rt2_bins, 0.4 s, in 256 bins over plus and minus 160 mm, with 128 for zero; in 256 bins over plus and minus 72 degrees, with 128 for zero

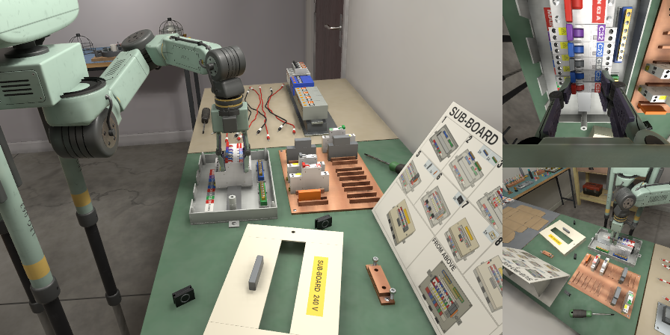R 538 70 80, -1 0 -100, 100 0 -1, 44. Base. Camera 587 -812 527, -1 88 -47, 100 -3 -6

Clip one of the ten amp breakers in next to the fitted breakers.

0 128 128 115 128 128 128 182 128 128 128
